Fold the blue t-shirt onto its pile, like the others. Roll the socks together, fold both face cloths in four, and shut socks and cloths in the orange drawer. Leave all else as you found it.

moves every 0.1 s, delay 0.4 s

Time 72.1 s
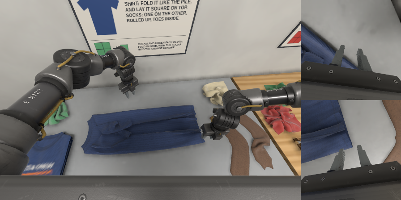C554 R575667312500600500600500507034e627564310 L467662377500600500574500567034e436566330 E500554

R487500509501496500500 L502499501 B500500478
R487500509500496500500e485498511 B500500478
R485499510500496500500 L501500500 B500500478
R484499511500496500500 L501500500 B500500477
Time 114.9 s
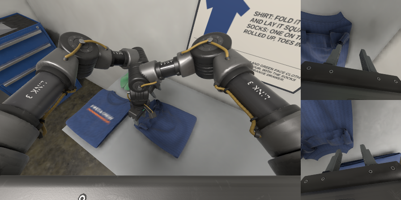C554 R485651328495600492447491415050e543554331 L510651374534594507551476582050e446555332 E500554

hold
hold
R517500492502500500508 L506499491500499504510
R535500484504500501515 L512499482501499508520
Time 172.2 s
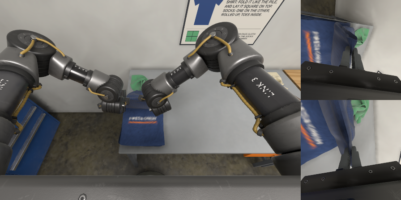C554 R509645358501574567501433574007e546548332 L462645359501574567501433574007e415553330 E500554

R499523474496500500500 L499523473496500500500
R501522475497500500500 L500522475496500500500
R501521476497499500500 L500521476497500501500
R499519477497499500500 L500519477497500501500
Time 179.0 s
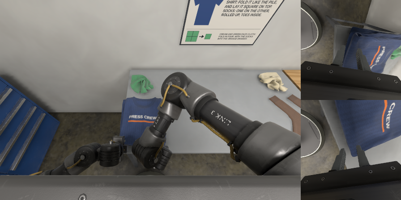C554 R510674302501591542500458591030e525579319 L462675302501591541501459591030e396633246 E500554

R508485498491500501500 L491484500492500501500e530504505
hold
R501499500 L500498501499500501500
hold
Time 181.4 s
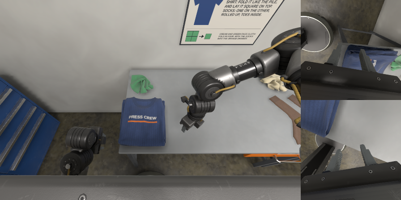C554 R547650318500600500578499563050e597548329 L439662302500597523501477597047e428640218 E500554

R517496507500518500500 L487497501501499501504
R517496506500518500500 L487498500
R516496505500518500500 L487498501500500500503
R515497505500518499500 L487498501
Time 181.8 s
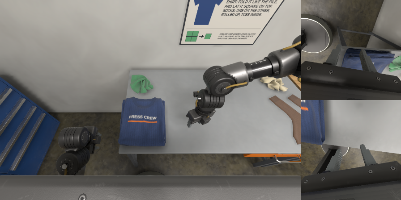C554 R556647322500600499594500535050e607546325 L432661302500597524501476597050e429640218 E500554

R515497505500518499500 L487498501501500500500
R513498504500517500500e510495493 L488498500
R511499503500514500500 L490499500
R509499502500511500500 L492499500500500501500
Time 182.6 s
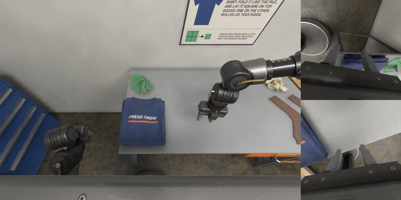C554 R568645326500600499599500484050e619544318 L422660303500597526501474597057e429640219 E500554

hold
hold
L500500500
hold
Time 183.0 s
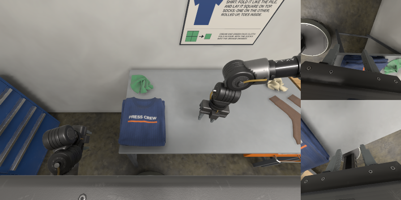C554 R570645327500600500598500478050e621544316 L421659303499597526501474597060e428640219 E500554

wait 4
R500499501
hold
hold
hold
L500500501
L501499504501500500500
L503497510502501501500
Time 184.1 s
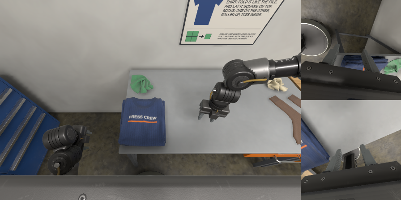C554 R570645327500600500598500479050e621544316 L421659303499597526501474597060e428640220 E500554

L505495516504502502500
L507493523506502503500
L510491529507503504500e485501518
L514488534508504505500
L518485538510505505500
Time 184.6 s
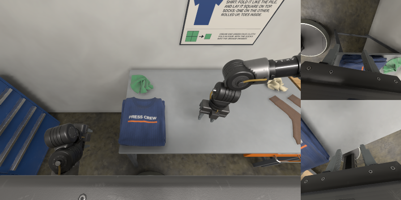C554 R570645327500600500598500479050e621544317 L421659305498596528502473596060e428641221 E500554

L522484541512506504500e482499529
L527483541514507504500e478496532
L531482540514508503500e477494534
L534483537514509502500e476491537
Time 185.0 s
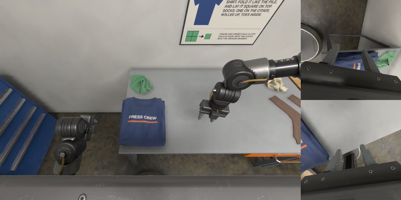C554 R570645327500600500598500479050e621544317 L426654319493592539509462592060e422641229 E500554

L537486533514511502500e474487538
L538491526512512501500e473483538
L536499519509513500500e472480537
L531507512506514500500e472477536
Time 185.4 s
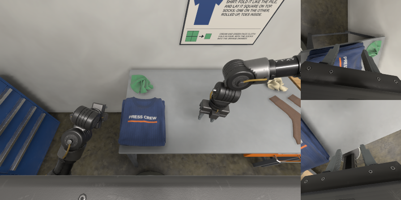C554 R570644327500600500598500479050e621544316 L436647335492583555520448583060e411639244 E500554

L525514505503515500500e471472535
L517520499499515500500e470468536
L509523495496514499500e473464535
L504519493493513498500e476462534
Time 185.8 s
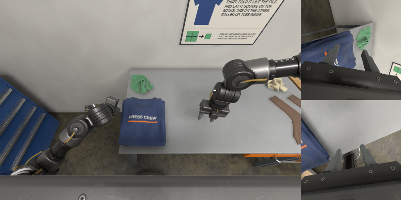C554 R570645327500600500598500479050e621544316 L453644348501571570536434566060e398631262 E500554

L502512493492512498500e481460533
L503505493491511498500e485457534
L502500492490511499500e489457534
L498497492490510499500e491456530
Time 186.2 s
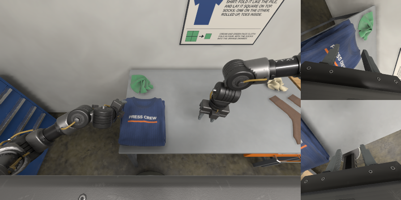C554 R570644327500600500598500479050e621544316 L459650348514571569548435558060e384616278 E500554

L493496490489508500500e491456526
L486496489487506502500e493455523
L479496488487504504500e493456519
L473495488487501505500e493456515
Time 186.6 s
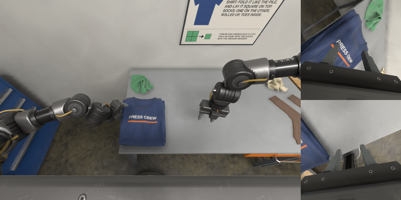C554 R570645327500600500598500479050e621544316 L460653345527579555557441557060e378599292 E500554

L468494488486499506500e493458511
L466493488486497506500e494460508
L464492488487495507500e493463505
L464491488488494507500e495465503
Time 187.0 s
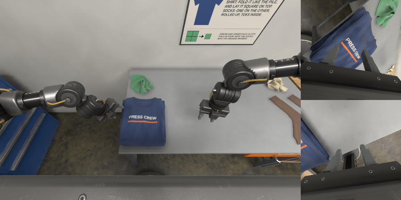C554 R570645327500600500598500479050e621544316 L453651340528588538563454562060e374580301 E500554

L465490488489493507500e495468501
L467489488490492507500e496471500
L469489488491492506500e495472498
L473489490492493505500e497476498
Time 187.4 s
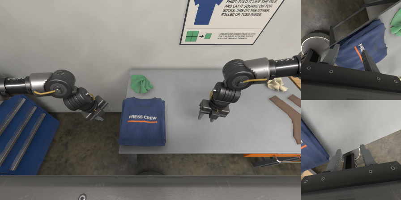C554 R570645327500600499598500479050e621544316 L438648335518596521563472573060e370563304 E500554

Re500500500 L476490491493493505500e498481498
L480491492494494504500e499484498
L485493493496495503500e499487498
L489495495497496503500
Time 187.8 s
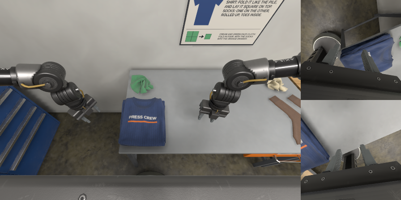C554 R570645327500600499598500479050e621544316 L424644329507599509555489583060e368551304 E500554

L493496496498498502500
L497498498499499501500
hold
hold
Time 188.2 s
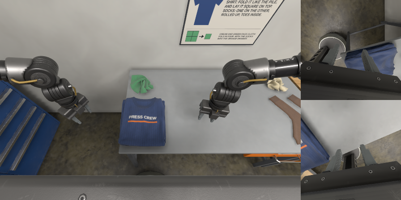C554 R570645327500600499598500479050e621544316 L416641326502600502548497587060e366543302 E500554

L500500500
hold
B500500498
B500500492
B500500483
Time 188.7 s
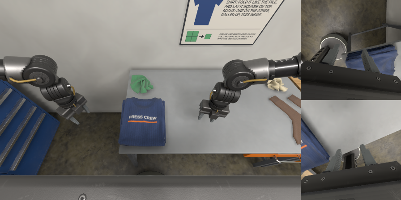C554 R570645327500600500598500479050e621544316 L415640325500600500546500589060e366542302 E500554

B500500473
R502501499 B500500465
L502499501 B500500456
B500500449
L501500500 B500500443
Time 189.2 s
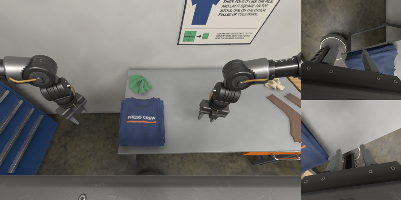C554 R570645327500600500598500479050e621544317 L415640325500600500546500589060e367542302 E500554

L501500500 B500500436
B500500431
R501500499 B500500426
B500500423
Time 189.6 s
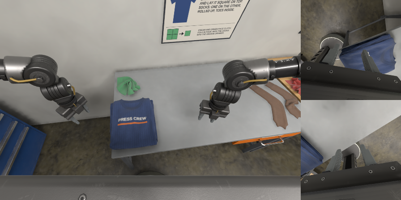C554 R570645327500600499598500479050e621544316 L415640325500600500546500589060e366542302 E500554

B500500421
B500500420
B500500420
B500500419
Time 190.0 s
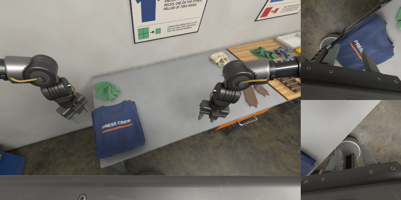C554 R570645327500600499598500479050e624544313 L415640326500600500546500589060e369542306 E500554

B500500421
B500500425
B500500429
B500500434
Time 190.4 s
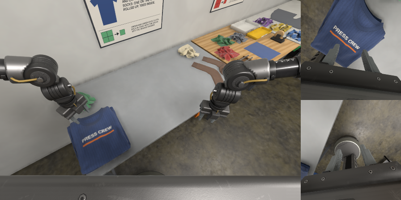C554 R570645327500600499598500479050e621544316 L415640326500600500546500589060e367542302 E500554

B500500439
B500500446
B500500453
L499500499 B500500461
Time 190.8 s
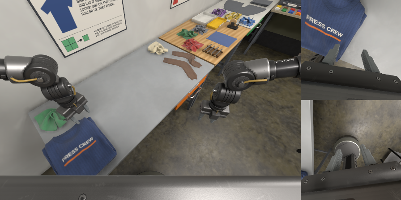C554 R570645327500600499598500479050e621544316 L415640326500600500546500589060e366542302 E500554

R499499500 B500500469
B500500478
B500500487
R498500501 L498500499 B502500496
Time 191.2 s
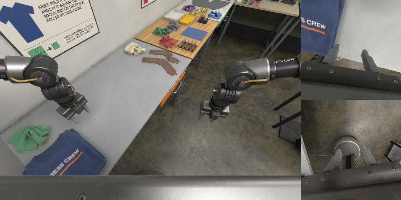C554 R570645327500600500598500479050e621544316 L415640326500600500546500589060e366542302 E500554

B509500500
B521500501
B534500500
B545500500
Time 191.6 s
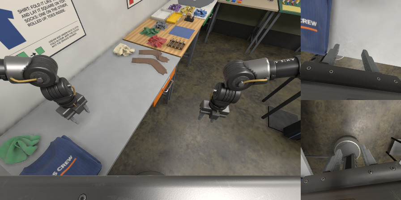C554 R570645327500600500598500479050e621544316 L415640325500600500546500589060e366542302 E500554

B554500500
B558500501
B561500501
B560500500
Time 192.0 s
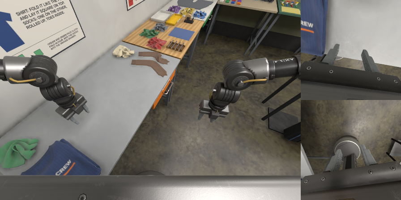C554 R570644328500600500598500479050e621544319 L414640326500600501546499589060e366543304 E500554

B555500500
B548500500
B538500500
B526500500
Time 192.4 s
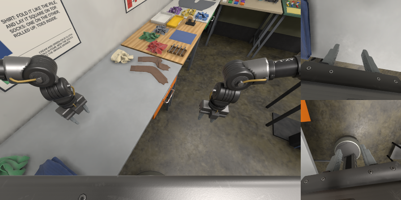C554 R569645327500600499598500479050e621544316 L414640325500600500546500589060e366542301 E500554

B513500500
B504500505
B503500516
B507500530
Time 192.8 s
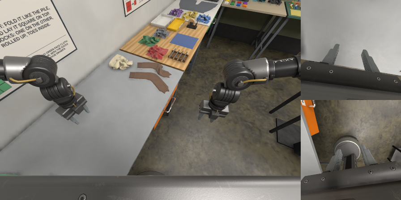C554 R569645326500600499598500479050e621544315 L414640325500600500546500589060e366542300 E500554

B511501544
L498503504 B514501555
R497501504 B516501563
L498500499 B517501568
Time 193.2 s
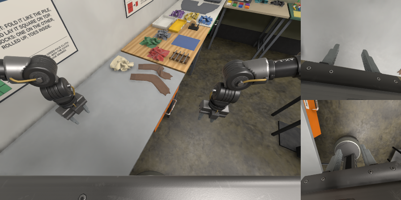C554 R569645327500600500598500479050e620544317 L414640326500600500546500589060e366542303 E500554

B517501572
B518501573
L500500499 B518501570
B516501564
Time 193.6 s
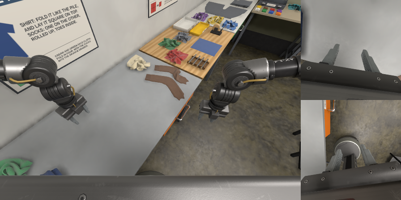C554 R569645327499600499598500479050e618544320 L414640325500600500546500589060e364542299 E500554

B514501556
B512501546
L501498498 B508501532
R502499497 B504500518
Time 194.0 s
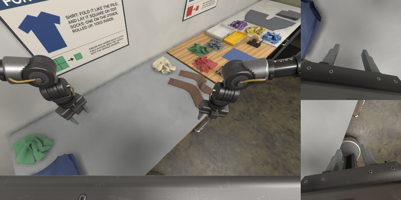C554 R569645327500600500598500479050e620544317 L414640325500600500546500589060e366543302 E500554

hold
L503499500
hold
hold
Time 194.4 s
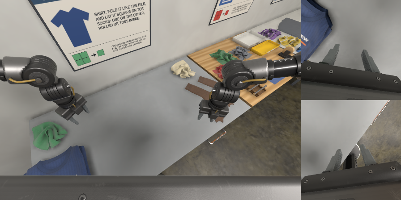C554 R569645327500600499598500479050e620544317 L414640325500600500546500589060e366542300 E500554

hold
hold
hold
hold
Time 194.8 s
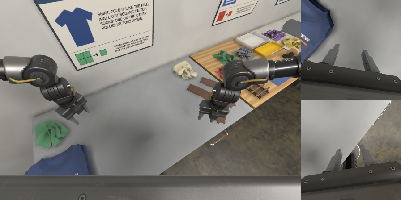C554 R569645327500600500598500479050e620544317 L414640325500600500546500589060e366542302 E500554

hold
R500503500e500503500 L500503500e500503500
R500510500e500510500 L500510500e500510500
R499518500e500518500 L500519500e500518500
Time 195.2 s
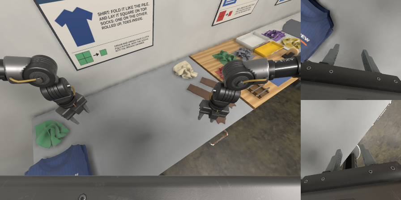C554 R570645327500600500598500479050e621544317 L415640325500600500546500589060e367542302 E500554

R500524500e500524500 L500524500e500523500
R500528500e500527500 L500527500e500526500
R500526500e500525500 L500526500e500525500
R500522500e500522500 L500523500e500523500
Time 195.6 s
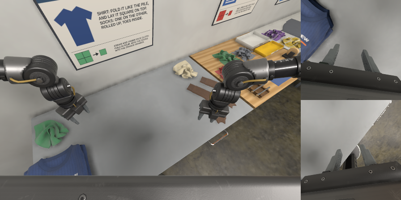C554 R569645327500600500598500479050e621544317 L415640325500600500546500589060e366543302 E500554

R500521500e500521500 L500521500e500522500
R500518500e500519500 L500518500e500519500
R500511500e501513499 L500511500e499513499
L500504500
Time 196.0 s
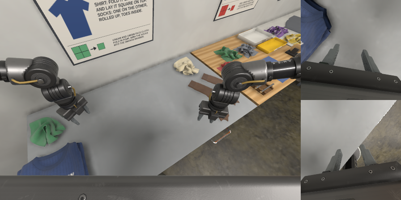C554 R569647327500600499598500479050e620545317 L414642325500600500546500589060e366543302 E500554

hold
hold
hold
R500501500
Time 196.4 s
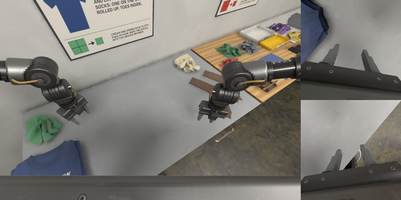C554 R569646327500600499598500479050e621545317 L415641325500600500546500589060e366543302 E500554

L496500501
L484500502501499502500
L471500503502498504496
L459500504503497505500
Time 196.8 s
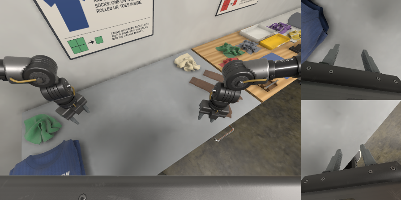C554 R569645327500600500598500479050e621544317 L415640325500600500546500589060e366543302 E500554

L451500505503497506494
L448500506503497506500
L449500506503497506500e485499478
L449500505503496506500e486498478
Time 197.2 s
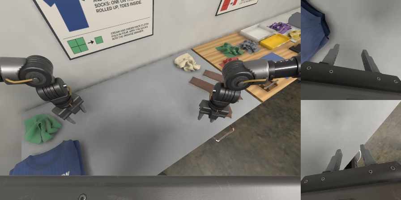C554 R569645327500600499598500479050e620544316 L408640326497600501545500589060e363543299 E500554

L451500505503496506496
L450500505503497507500
L450501505503497507500
L451501505503497507500
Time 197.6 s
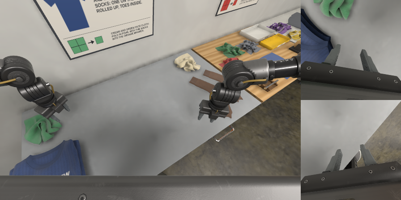C554 R570645327500600500598500479050e621544317 L386640328488599505541500591054e356543288 E500554

L450503505503496507500
L451506504503496508500
L452510504502497508500
L451514504502496508500
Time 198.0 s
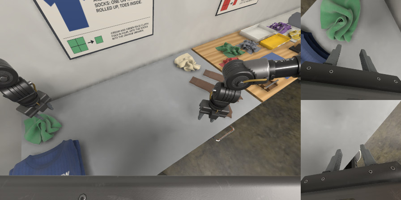C554 R569645327500600500598500479050e621544317 L364640330479597509536500593050e351543279 E500554

L454516504503496507500
Re500501500 L459515504503497506500e500514498
L466513503502498506500e501513501
L474510502501498505500e502511503
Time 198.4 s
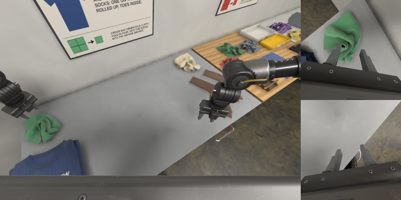C554 R569645327500600500598500479050e621544317 L345642332469595510531500595050e349546275 E500554

L483507502501499503500e502505504
L493503501e501501502
Le500500500
hold
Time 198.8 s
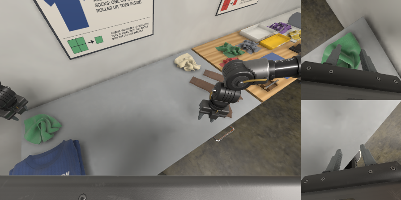C554 R569645327500600500598500479050e621544316 L323649333459590511526500597050e349551275 E500554

hold
hold
hold
L501500501
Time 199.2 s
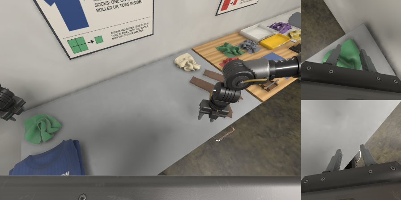C554 R569645327500600500598500479050e621544316 L319651333456589511525500597050e349552276 E500554

hold
hold
hold
L497511502501499500497
L495521505501498500495
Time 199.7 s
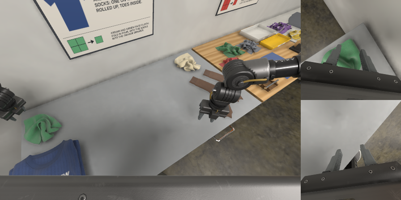C554 R569645327500600500598500479050e621544316 L319651333456589511525500597050e349552276 E500554

L494525506500498500500
L494525505
L495524503500499501500
L496524502
L496524501501499500500
